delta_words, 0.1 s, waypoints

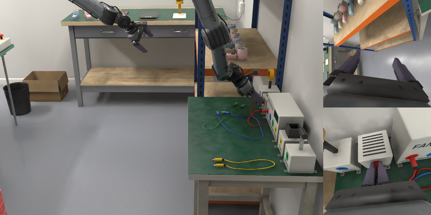R 462 776 1724, 71 70 -4, -6 0 -100, 11. L -91 576 2077, 57 71 42, -33 66 -68, 94. Base. Camera 833, -1 42 91, 100 2 0

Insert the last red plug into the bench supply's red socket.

R left 3 down 1 away 1 tipaway 0 open 10 L right 0 B500500500
